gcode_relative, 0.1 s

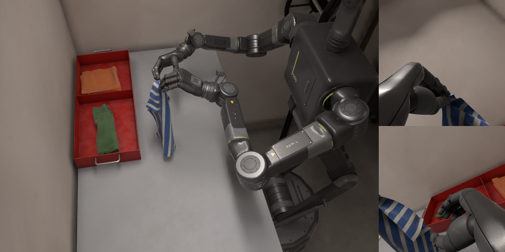R 522 -236 202, 23 92 -31, 97 -21 8, 36, tips 15 21 124, 21 73 125, 4 73 125, -12 74 122, -27 75 110. L 536 -81 328, 86 -27 -43, -41 12 -90, 0, tips 15 -41 125, 22 -52 126, 4 -47 124, -13 -47 121, -28 -49 109. Base. Camera 585 825 1234, -9 -61 -79, -99 15 0

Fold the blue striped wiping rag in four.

T1 G91 G1 X0.0 Y0.0 Z0.0 A0.0 B0.0 C0.0 S36.8
T2 G91 G1 X1.1 Y-0.1 Z0.8 A-1.0 B-3.2 C-0.2 S0.0
